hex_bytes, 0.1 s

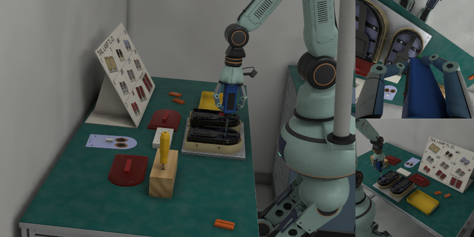R 222 687 1690, -2 100 -6, -10 -6 -99, 35, tips 0 -20 142, 29 6 145, -20 17 144. Base. Camera 871, 3 40 91, 100 -6 0

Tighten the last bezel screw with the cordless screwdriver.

800800800800800800DBC800800800800800800800800800800800800
